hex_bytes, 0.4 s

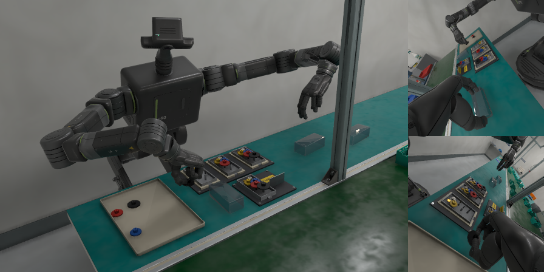R -85 609 958, -1 100 0, 83 1 56, 0, tips 17 35 106, 19 56 108, 7 44 64, -10 41 57, -22 41 52. L 349 540 1285, 0 100 0, 74 0 67, 59, tips 15 -10 125, 24 -84 125, 6 -84 125, -10 -40 66, -21 -39 60. Base. Camera 661, -3 43 90, 100 7 0

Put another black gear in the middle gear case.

8D7C4B8067F4808796FFF800800800800800800800800800800800800800800800800805802800800800609800800800800800800800800800800800800800800800800800800
